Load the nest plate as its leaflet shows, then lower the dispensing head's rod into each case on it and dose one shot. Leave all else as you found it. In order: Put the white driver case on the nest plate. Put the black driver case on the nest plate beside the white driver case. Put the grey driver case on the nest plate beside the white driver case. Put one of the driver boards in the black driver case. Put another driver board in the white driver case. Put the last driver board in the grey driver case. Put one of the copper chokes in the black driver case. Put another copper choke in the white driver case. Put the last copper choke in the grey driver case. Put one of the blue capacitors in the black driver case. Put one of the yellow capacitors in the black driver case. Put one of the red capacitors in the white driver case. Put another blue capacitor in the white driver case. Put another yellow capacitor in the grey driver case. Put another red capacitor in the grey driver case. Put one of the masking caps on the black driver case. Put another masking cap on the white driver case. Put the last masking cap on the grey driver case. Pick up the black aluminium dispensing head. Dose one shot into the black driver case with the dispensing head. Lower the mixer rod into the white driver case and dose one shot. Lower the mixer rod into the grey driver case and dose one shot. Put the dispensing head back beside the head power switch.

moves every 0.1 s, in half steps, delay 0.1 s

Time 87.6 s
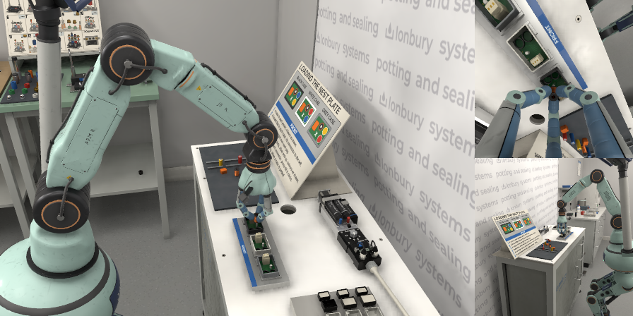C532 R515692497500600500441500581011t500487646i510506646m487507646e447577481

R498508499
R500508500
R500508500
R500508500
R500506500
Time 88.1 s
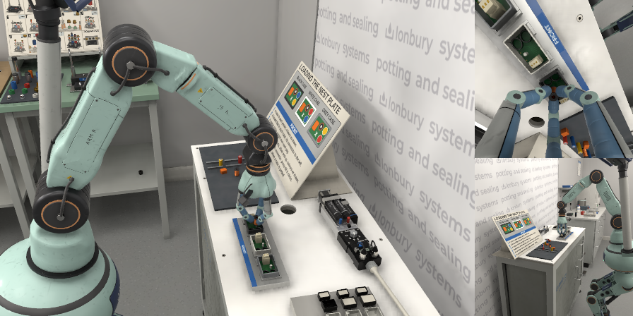C532 R514694497500600500441500581011t500487646i510506646m487507646e448577481

hold
hold
hold
Rt500502499i498499499m503498499
Rt500501500i499500500m501500500
Rt500498500i502501500m498501500
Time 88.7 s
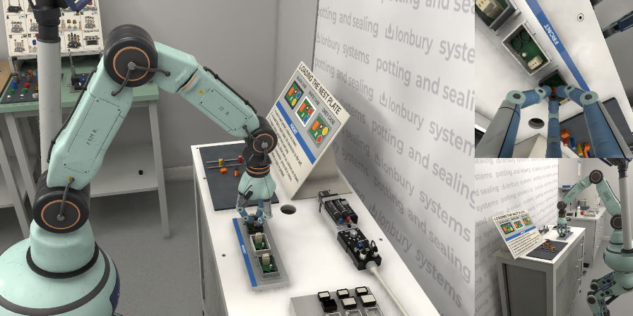C532 R514695497500600500441500581011t500486646i511506646m487507646e449577482

Rt500496500i504502500m496502500
Rt500494500i506503500m495503500
Ri505503500m494503500
Rm494503501
Rt500498500m495503501
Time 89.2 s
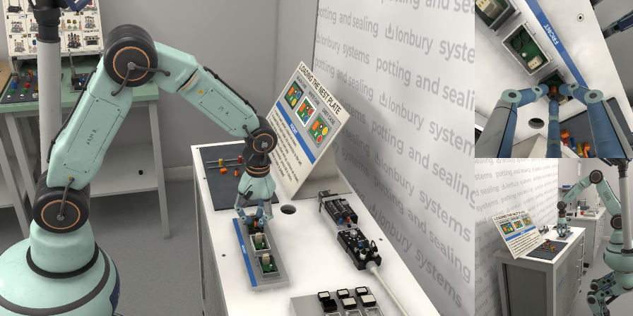C532 R514695497500600500441500581023t500481646i517509647m482510646e449577482

R502492501t500498500m498502501
R502474501
R497460515m502499500
R491456539m503498500
R487466568t500501500
